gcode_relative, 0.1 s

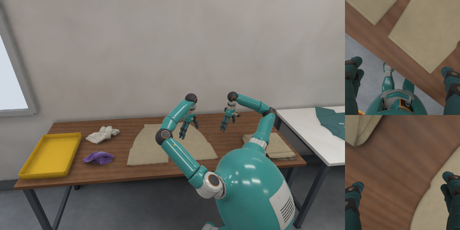R 366 -365 956, 0 0 -100, 0 100 0, 126, tips 0 -75 146, 12 74 147, -12 74 147. L 440 -12 1038, 0 0 -100, 0 -100 0, 126, tips 0 75 145, 12 -74 147, -12 -74 147. Base. Camera -314 895 1877, 61 -60 -52, -71 -71 0

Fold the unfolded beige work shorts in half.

M100 (base) 8.6 -1.8 1.9
